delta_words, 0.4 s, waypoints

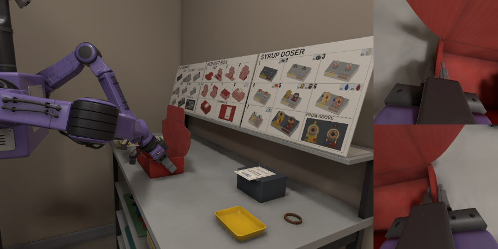R -56 333 856, 59 76 27, 42 0 -91, 14. L -149 336 1055, 57 78 27, 43 0 -90, 13. Base. Camera 1225, 0 18 98, 100 -2 0

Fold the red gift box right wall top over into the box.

R right 2 down 13 cw 1 close 3 L right 1 down 5 tipaway 0 close 9 B500500500
